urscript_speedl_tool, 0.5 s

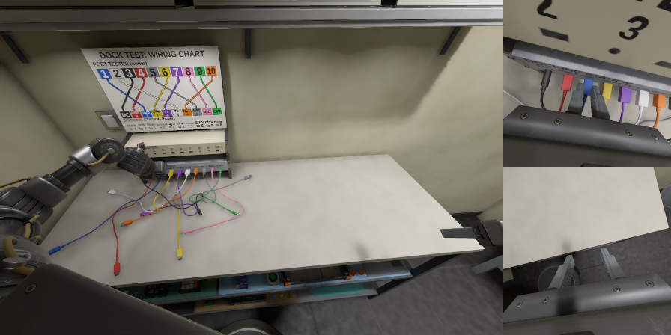R 504 411 207, -2 90 43, 100 -1 6, 50. L -401 564 558, -5 84 54, 100 0 9, 15. Base. Camera 655, 0 69 73, 100 0 0

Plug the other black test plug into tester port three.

speedl(in_tool([0.000, 0.000, 0.000, 0.00, 0.00, 0.00]), a=5) # right
rq_move(139) # right
speedl(in_tool([-0.005, 0.001, -0.022, 0.00, 0.01, 0.00]), a=5) # left
rq_move(186) # left
set_base([0.000, 0.000, 0.000])
